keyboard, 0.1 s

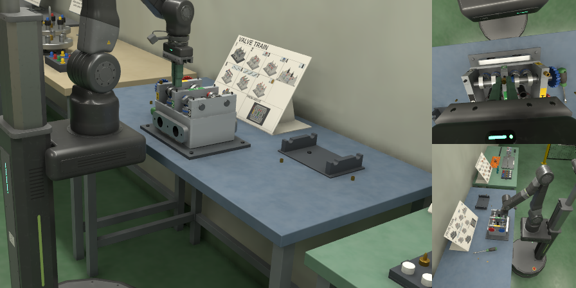R -98 494 1797, 1 100 0, -56 1 83, 9. Base. Camera 695, 2 36 93, 100 -5 0

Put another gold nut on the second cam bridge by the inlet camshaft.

> f2 q1 x3
